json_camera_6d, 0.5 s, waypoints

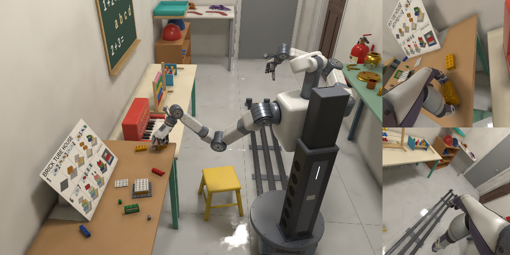R 518 -344 1991, 2 83 56, -17 -55 82, 96, tips 15 -12 123, 21 106 124, 4 106 125, -13 107 122, -28 104 102. L -174 101 1741, 2 83 56, 84 -32 44, 61, tips 15 -9 124, 24 -85 126, 6 -84 125, -10 -40 66, -22 -39 59. Base. Camera 1076, -2 -83 -56
{"right": {"position": [0.518, -0.344, 1.991], "rotation": [-0.985, 0.114, -0.129, -0.171, -0.548, 0.819], "gripper": 0.096, "thumb": [0.015, -0.012, 0.123], "index": [0.021, 0.106, 0.124], "middle": [0.004, 0.106, 0.125], "ring": [-0.013, 0.107, 0.122], "little": [-0.028, 0.104, 0.102]}, "left": {"position": [-0.174, 0.101, 1.741], "rotation": [-0.539, -0.463, 0.704, 0.842, -0.316, 0.437], "gripper": 0.061, "thumb": [0.015, -0.009, 0.124], "index": [0.024, -0.085, 0.126], "middle": [0.006, -0.084, 0.125], "ring": [-0.010, -0.040, 0.066], "little": [-0.022, -0.039, 0.059]}, "base": [0.000, 0.000, 0.000]}

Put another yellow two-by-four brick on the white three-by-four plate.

{"right": {"position": [0.518, -0.344, 1.991], "rotation": [-0.985, 0.114, -0.129, -0.171, -0.548, 0.819], "gripper": 0.096, "thumb": [0.015, -0.012, 0.123], "index": [0.021, 0.106, 0.124], "middle": [0.004, 0.106, 0.125], "ring": [-0.013, 0.107, 0.122], "little": [-0.028, 0.104, 0.102]}, "left": {"position": [-0.175, 0.090, 1.734], "rotation": [-0.541, -0.463, 0.702, 0.841, -0.318, 0.438], "gripper": 0.043, "thumb": [0.018, -0.043, 0.117], "index": [0.023, -0.067, 0.123], "middle": [0.005, -0.066, 0.121], "ring": [-0.010, -0.040, 0.061], "little": [-0.020, -0.040, 0.055]}, "base": [0.000, 0.000, 0.000]}
